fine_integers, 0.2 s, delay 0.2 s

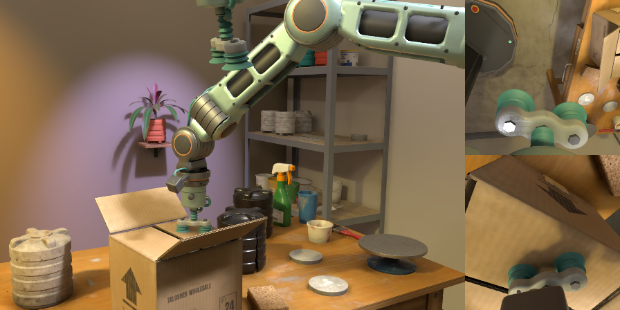R 659 -343 183, 0 0 -100, -98 -21 0, 0. L 467 28 507, -5 -27 -96, 57 -80 19, 40. Camera 325 493 478, 28 -95 -14, -96 -29 0
65888,-34280,18322,-24428,19730,37,0,46717,2843,50703,27585,8562,-1928,4000

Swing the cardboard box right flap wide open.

65797,-34346,19007,-23607,19068,150,0,46755,2843,50692,27589,8566,-1934,4000
